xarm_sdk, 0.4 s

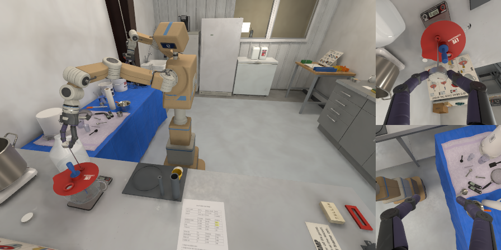R 493 -186 428, 12 37 -92, 95 -32 0, 75, tips 0 -46 146, 0 45 147. L 391 705 342, 17 42 -89, -92 39 0, 33, tips 0 25 145, 0 -25 146. Base. Camera -238 1173 807, 12 -82 -56, -99 -14 -1
right.set_servo_cartesian([492.8, -186.1, 427.5, -179.9, -22.9, 71.1])
right.set_gripper_position(503)
right.move_thumb(0.0, -45.8, 146.2)
right.move_index(0.0, 45.3, 146.7)
left.set_servo_cartesian([391.2, 704.9, 341.7, 179.8, 26.8, -112.8])
left.set_gripper_position(225)
left.move_thumb(0.0, 24.7, 145.4)
left.move_index(0.0, -25.3, 146.1)
base.move(0.0, 0.0, 0.0)

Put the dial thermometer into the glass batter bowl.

right.set_servo_cartesian([493.0, -186.1, 427.3, -179.9, -22.9, 71.0])
right.set_gripper_position(499)
right.move_thumb(0.0, -46.0, 146.2)
right.move_index(0.0, 44.9, 146.7)
left.set_servo_cartesian([392.2, 702.4, 331.5, 179.8, 26.8, -112.9])
left.set_gripper_position(126)
left.move_thumb(0.0, 8.3, 139.8)
left.move_index(0.0, -2.0, 137.8)
base.move(-0.1, -0.1, 0.0)
